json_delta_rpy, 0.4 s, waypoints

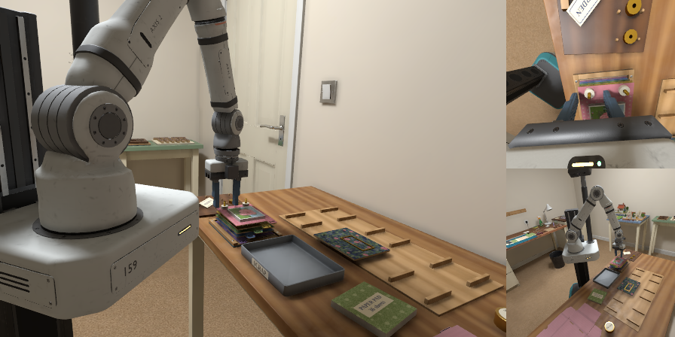R 133 403 70, 0 0 -100, 69 73 0, 47. Base. Camera 477 -403 363, -31 93 -22, 94 32 4

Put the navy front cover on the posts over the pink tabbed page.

{"arm": {"position": {"x": 141.8, "y": 1.2, "z": 13.2}, "rotation": {"roll": 0.0, "pitch": 0.1, "yaw": 0.2}}}
